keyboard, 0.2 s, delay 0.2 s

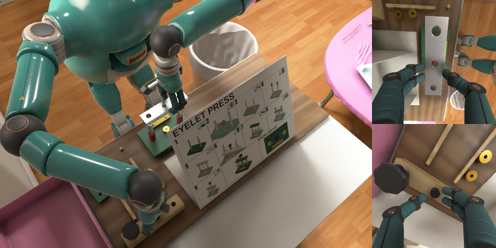R -81 812 187, 0 100 0, 28 0 96, 30, tips 0 -24 145, 12 24 147, -12 23 147. L -44 708 490, -1 100 -1, -60 0 80, 30, tips 0 24 145, 12 -23 146, -12 -23 146. Base. Camera 900, 0 86 51, 100 -1 0

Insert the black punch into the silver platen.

L> a1 f12 x15
